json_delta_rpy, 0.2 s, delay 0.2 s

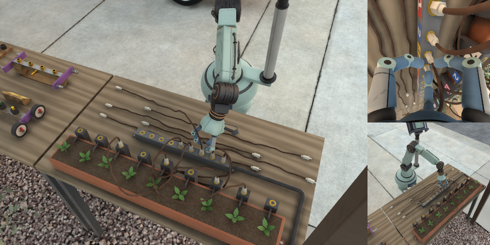R 522 105 935, 33 -16 -93, 85 -37 37, 22, tips 0 -19 132, 17 9 132, -17 9 133. Base. Camera 1166 354 1908, -57 -30 -77, -42 90 -3

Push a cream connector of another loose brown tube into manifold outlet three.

{"arm": {"position": {"x": -19.1, "y": -3.2, "z": 29.7}}}
